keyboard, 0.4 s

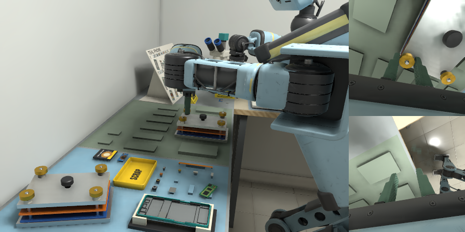R 287 337 1301, 0 100 0, 92 0 -40, 38. L 65 381 1112, 0 100 0, 2 0 -100, 30. Base. Camera 1221, 1 35 94, 100 -3 0

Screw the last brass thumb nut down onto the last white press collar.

L> e1 z10
